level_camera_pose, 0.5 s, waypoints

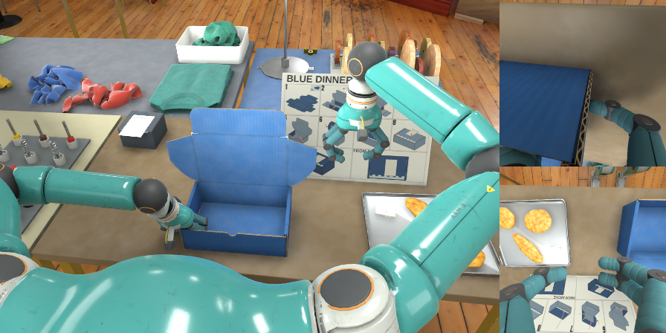R 204 582 687, 1 100 -1, -100 1 7, 40, tips 0 -29 130, 12 28 131, -12 28 131. L -189 792 669, 20 92 35, -98 15 16, 5, tips 0 15 129, 12 -7 130, -12 -7 130. Base. Camera 805, -3 65 76, 100 5 0
R551645422501600499400501507040t500500500i500500500m500500500 L453698417520592535402515516005t500500500i500500500m500500500 B500500500

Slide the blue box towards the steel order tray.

R551646422501600499400501507041t500499500 L453698417520592535402515516000t500495498i500504497m500506496 B497437500
